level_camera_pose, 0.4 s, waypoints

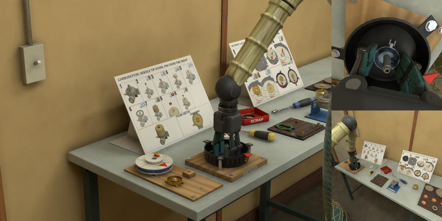R 198 770 1714, 0 100 0, 72 0 -69, 54. Camera 809, 0 34 94, 100 1 0
R550692679500600500572500431054

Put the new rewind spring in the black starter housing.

R550692678500600500571500430069
